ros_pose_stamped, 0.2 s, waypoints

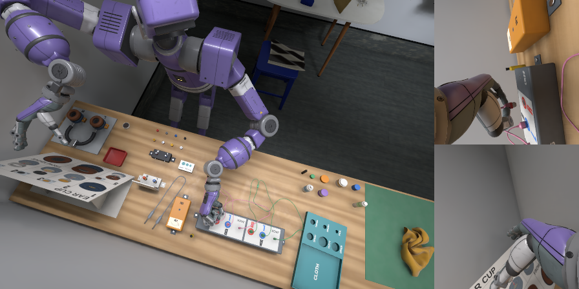R 529 -230 387, 73 27 -63, 44 -89 12, 96, tips 15 -12 123, 21 106 124, 4 106 125, -13 107 122. L 584 343 88, 50 72 -48, -84 53 -10, 2, tips 17 -34 106, 19 -56 108, 7 -46 63, -10 -43 56. Base. Camera 615 303 961, -38 -6 -92, -27 96 5
right_pose: {position: {x: 0.5291, y: -0.2295, z: 0.3875}, orientation: {x: -0.872, y: -0.231, z: -0.429, w: 0.044}}
right_gripper: {position: 0.0960}
right_thumb: {thumb_x: 0.0149, thumb_y: -0.0120, thumb_z: 0.1231}
right_index: {index_x: 0.0211, index_y: 0.1056, index_z: 0.1242}
right_middle: {middle_x: 0.0039, middle_y: 0.1063, middle_z: 0.1253}
right_ring: {ring_x: -0.0125, ring_y: 0.1067, ring_z: 0.1216}
left_pose: {position: {x: 0.5844, y: 0.3425, z: 0.0876}, orientation: {x: -0.439, y: 0.739, z: 0.211, w: 0.466}}
left_gripper: {position: 0.0015}
left_thumb: {thumb_x: 0.0174, thumb_y: -0.0344, thumb_z: 0.1059}
left_index: {index_x: 0.0193, index_y: -0.0563, index_z: 0.1075}
left_middle: {middle_x: 0.0066, middle_y: -0.0455, middle_z: 0.0626}
left_ring: {ring_x: -0.0102, ring_y: -0.0430, ring_z: 0.0561}
base: {forward: 0.0000, left: 0.0000, turn_left: 0.000}

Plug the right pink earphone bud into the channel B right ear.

right_pose: {position: {x: 0.5290, y: -0.2295, z: 0.3875}, orientation: {x: -0.872, y: -0.231, z: -0.429, w: 0.044}}
left_pose: {position: {x: 0.5861, y: 0.3423, z: 0.0808}, orientation: {x: -0.417, y: 0.748, z: 0.218, w: 0.468}}
left_gripper: {position: 0.0000}
left_thumb: {thumb_x: 0.0174, thumb_y: -0.0384, thumb_z: 0.1049}
left_index: {index_x: 0.0193, index_y: -0.0523, index_z: 0.1065}
left_middle: {middle_x: 0.0066, middle_y: -0.0456, middle_z: 0.0625}
left_ring: {ring_x: -0.0102, ring_y: -0.0431, ring_z: 0.0560}
